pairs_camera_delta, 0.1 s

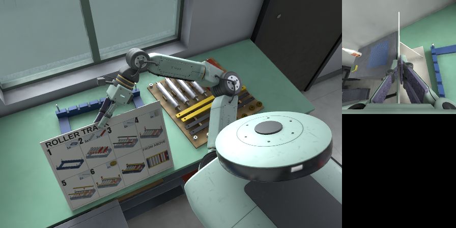R -235 30 978, -51 85 11, -41 -36 84, 3. Base. Camera 1083, 5 -58 -81

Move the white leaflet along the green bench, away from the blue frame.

position x=-6 y=-2 z=-10 rotation rx=+0.2 ry=-0.2 rz=+0.0 grip=-3 | base forward=+0 left=+0 turn_left=+0.0
